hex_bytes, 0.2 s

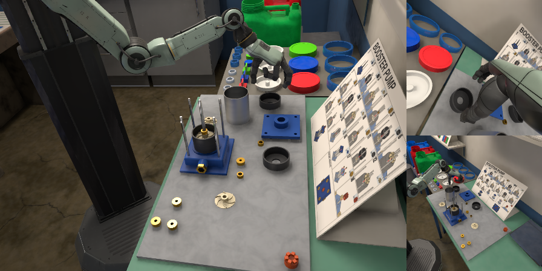R 163 635 1099, -1 100 -1, 93 1 -37, 97, tips 19 -2 149, 31 114 150, 8 114 149, -13 49 79. Base. Camera 1548, -8 61 79, 99 13 0

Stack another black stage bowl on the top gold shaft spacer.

8078058E18078007E4288800800800800800800800800800800800800800800800
